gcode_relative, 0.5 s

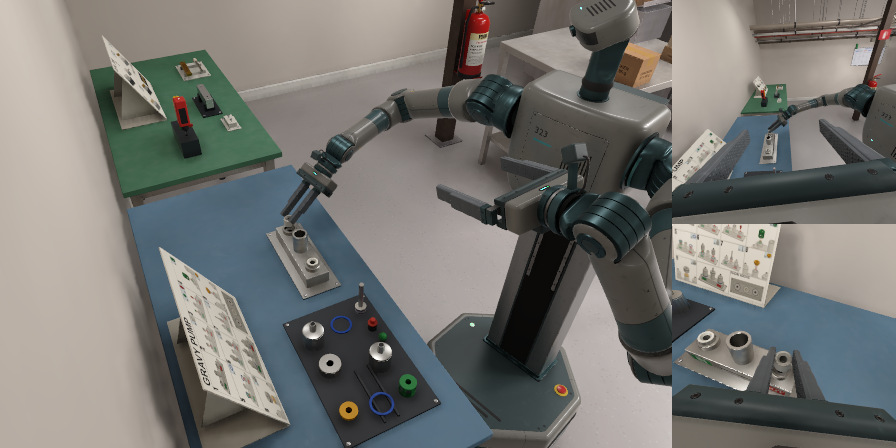R 528 -576 100, 79 -2 -61, -2 -100 1, 31. L 547 36 577, -24 -92 -31, -97 22 9, 128. Base. Camera 1185 405 1076, -50 -57 -65, -75 66 -1

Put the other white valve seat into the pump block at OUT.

T1 G91 G1 X0.0 Y1.2 Z-18.9 A0.3 B-0.6 C0.0 S20.7
